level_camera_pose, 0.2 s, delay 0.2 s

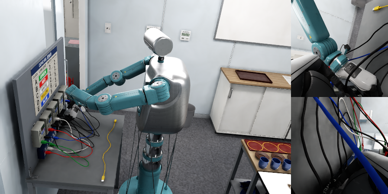R -464 1071 1568, -72 69 -6, 17 10 -98, 1, tips 22 35 124, 16 58 126, 7 45 62. L -413 929 1535, -46 87 14, -28 0 -96, 1, tips 15 -35 124, 16 -57 126, 7 -45 63. Base. Camera 1138, 5 46 88, 99 -10 0
R384768642428569494517510402001t500500500i500500500m500500500 L397732634454587514472500404001t500500500i500500500m500500500 B500500500

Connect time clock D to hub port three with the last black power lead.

R384767642427569496509504401000t498535482i508462477m500500501 L396732634454588514472500404000t501491498i501509497
